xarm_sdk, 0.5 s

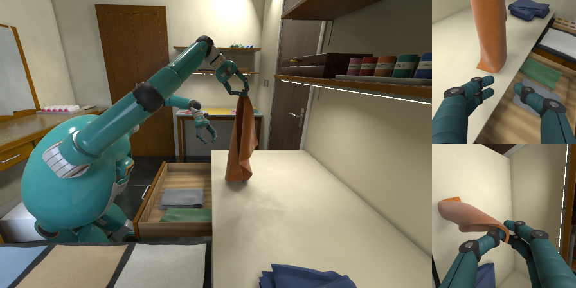R 682 15 1258, 69 12 -71, 72 -2 69, 0, tips 0 -4 145, 12 8 148, -12 1 145. L 539 184 985, 37 -64 -68, -87 -50 0, 32, tips 0 25 145, 12 -24 146, -12 -25 146. Base. Camera 539 -816 1347, 3 93 -36, 100 -3 1
right.set_servo_cartesian([682.3, 15.0, 1257.7, 135.9, -5.5, 94.1])
right.set_gripper_position(0)
right.move_thumb(0.0, -3.9, 144.8)
right.move_index(11.5, 7.6, 147.6)
right.move_middle(-11.5, 1.0, 145.1)
left.set_servo_cartesian([538.6, 184.3, 984.5, 179.7, -47.1, -59.7])
left.set_gripper_position(218)
left.move_thumb(0.0, 25.0, 145.4)
left.move_index(11.5, -24.2, 146.5)
left.move_middle(-11.5, -24.7, 146.2)
base.move(0.0, 0.0, 0.0)

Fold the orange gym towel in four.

right.set_servo_cartesian([682.1, 15.0, 1258.0, 135.9, -5.5, 94.1])
right.move_thumb(0.0, 24.1, 126.1)
right.move_index(11.5, -18.1, 133.9)
right.move_middle(-11.5, -17.9, 133.9)
left.set_servo_cartesian([538.3, 184.4, 984.7, 179.7, -47.1, -59.7])
left.set_gripper_position(216)
left.move_thumb(0.0, 25.7, 145.5)
left.move_index(11.5, -24.0, 146.4)
left.move_middle(-11.5, -24.5, 146.2)
